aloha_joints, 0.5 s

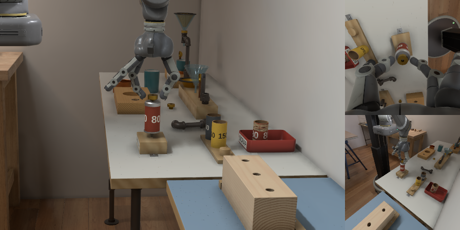R joints 70 44 45 116 -61 48 -163, 466 -262 994, 0 -1 -100, -92 39 0, 39, tips 0 -32 176, 30 125 156, 0 30 178, -30 125 156. Torso joints 906. Camera 56 -1859 1330, 28 93 -24, 96 -28 3
[1.217, 0.767, 0.783, 2.018, -1.068, 0.831, -2.849, 0.26, 0.000, -0.032, 0.176, 0.030, 0.125, 0.156, 0.000, 0.030, 0.178, -0.030, 0.125, 0.156, 0.906]

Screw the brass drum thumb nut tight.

[1.214, 0.766, 0.781, 2.018, -1.067, 0.829, -2.841, 0.19, 0.000, -0.028, 0.176, 0.030, 0.125, 0.156, 0.000, 0.025, 0.177, -0.030, 0.126, 0.156, 0.906]
